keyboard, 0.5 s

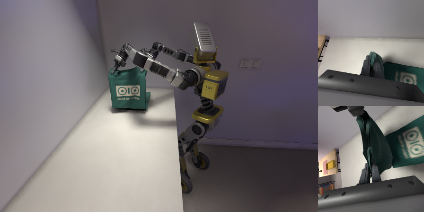R -119 340 1110, -54 75 -38, 4 47 88, 7. L -338 356 1107, -54 75 -38, 3 47 88, 7. Base. Camera 685, 1 50 87, 100 -2 0

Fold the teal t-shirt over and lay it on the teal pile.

R> f16 w23 x1 L> d1 f17 w23 x2
